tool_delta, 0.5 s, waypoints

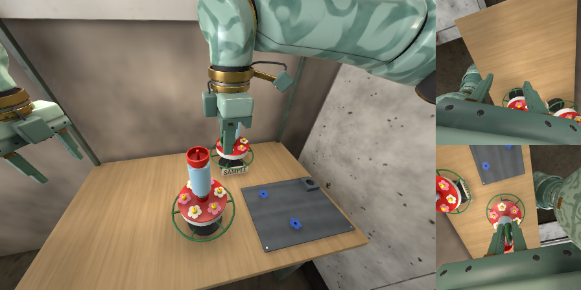R 19 193 248, 0 100 0, 18 0 -98, 15. L -340 224 219, 0 100 1, 31 -1 95, 60. Base. Head 0 38. Camera 541, 0 61 79, 100 0 0

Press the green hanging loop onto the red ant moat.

R442474494500500498485 L501500500500500500500 B500500500 E499500
